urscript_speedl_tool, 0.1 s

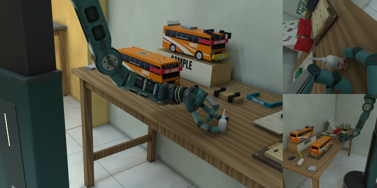R 284 437 912, 74 42 -53, -34 91 24, 55, tips 0 29 105, 34 19 152, -34 19 152. Base. Camera 481, 1 36 93, 100 -3 0

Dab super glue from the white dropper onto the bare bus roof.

speedl(in_tool([0.000, 0.000, 0.000, 0.00, 0.00, 0.00]), a=5)
rq_move(161)
set_thumb([0.000, 0.000, 0.000])
set_index([0.000, 0.000, 0.000])
set_middle([0.000, 0.000, 0.000])
set_base([0.000, 0.000, 0.00])
